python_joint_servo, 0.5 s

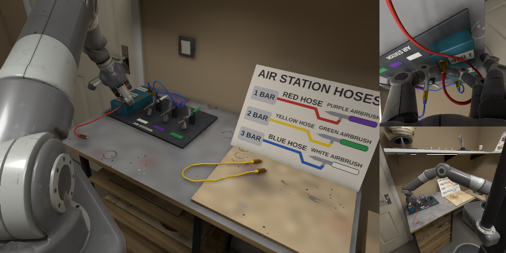R joints -57 62 11 61 -58 61 -11, 504 625 972, 42 -2 -91, 16 98 6, 8, tips 0 -15 158, 30 94 176, 0 16 158, -30 95 176. Torso joints 875. Camera 82 -305 1498, 52 65 -55, 79 -61 3
arm.servo_j([-0.993, 1.090, 0.188, 1.073, -1.005, 1.068, -0.185])
arm.gripper.move(0.008)
arm.move_thumb(0.000, -0.015, 0.158)
arm.move_index(0.030, 0.094, 0.176)
arm.move_middle(0.000, 0.016, 0.158)
arm.move_ring(-0.030, 0.095, 0.176)
torso.move(0.875)

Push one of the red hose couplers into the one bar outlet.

arm.servo_j([-0.994, 1.101, 0.187, 1.068, -1.006, 1.061, -0.181])
arm.gripper.move(0.000)
arm.move_thumb(0.000, 0.001, 0.147)
arm.move_middle(0.000, -0.008, 0.143)
